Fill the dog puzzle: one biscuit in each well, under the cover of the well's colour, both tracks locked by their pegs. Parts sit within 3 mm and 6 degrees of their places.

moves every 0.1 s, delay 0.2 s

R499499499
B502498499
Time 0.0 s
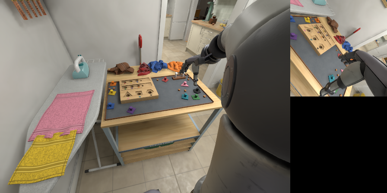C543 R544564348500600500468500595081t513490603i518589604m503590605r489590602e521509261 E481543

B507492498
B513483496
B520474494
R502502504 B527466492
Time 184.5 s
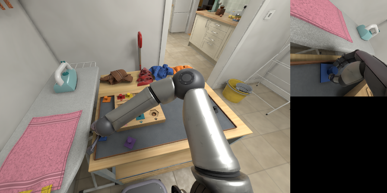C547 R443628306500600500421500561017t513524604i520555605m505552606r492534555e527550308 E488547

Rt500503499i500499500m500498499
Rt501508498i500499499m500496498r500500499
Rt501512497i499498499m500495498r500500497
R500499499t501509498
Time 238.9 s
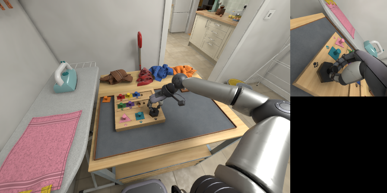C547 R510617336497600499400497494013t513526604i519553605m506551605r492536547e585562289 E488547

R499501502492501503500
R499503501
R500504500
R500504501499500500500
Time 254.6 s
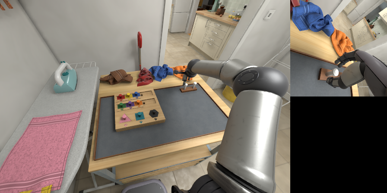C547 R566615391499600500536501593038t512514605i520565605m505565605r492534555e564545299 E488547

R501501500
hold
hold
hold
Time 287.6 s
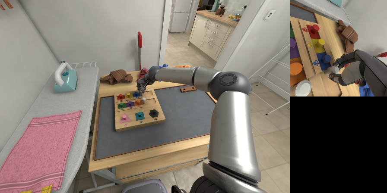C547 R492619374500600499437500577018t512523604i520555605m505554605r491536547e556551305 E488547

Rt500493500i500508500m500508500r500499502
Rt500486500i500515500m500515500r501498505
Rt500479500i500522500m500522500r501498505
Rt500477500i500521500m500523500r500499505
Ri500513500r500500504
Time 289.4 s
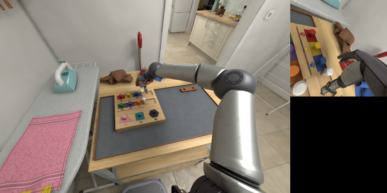C547 R493608373500600500438500578080t512493604i520585605m505586606r492534555e558544301 E488547

R562463467500513500500e554488457
R571480462500513500500e559499452
R575491460499513499500e561511450
R570498462499511499500e558524453
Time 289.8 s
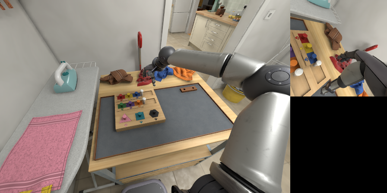C547 R509590365500600500448499586080t512493604i520585605m505586606r492534555e574539288 E488547

R561500466499509500500e552540461
R548501473500506500500e542547471
R535501481500504500500e530544480
R522501488e517531489
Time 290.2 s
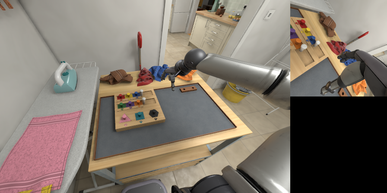C547 R531589353499600500459500591080t512493604i520585605m505586606r492534555e591550274 E488547

R511500494e508517495
hold
hold
hold
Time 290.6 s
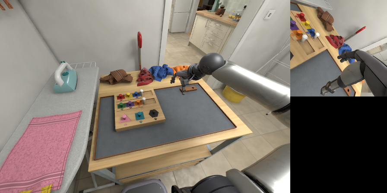C547 R539589349499600501462499592080t512493604i520585605m505586606r492534555e596557271 E488547

hold
hold
R499500500
hold
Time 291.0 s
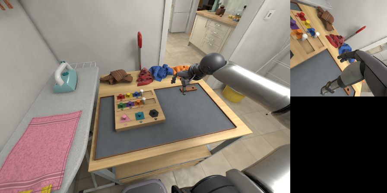C547 R539589349500600500462500592080t512493604i520585605m505586606r492534555e596557271 E488547

hold
R499500500
hold
hold
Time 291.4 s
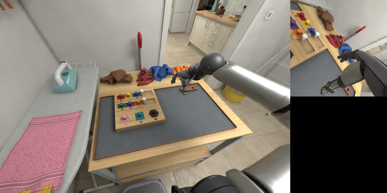C547 R539589349500600500462500592080t512493604i520585605m505586606r492534555e596557271 E488547

done
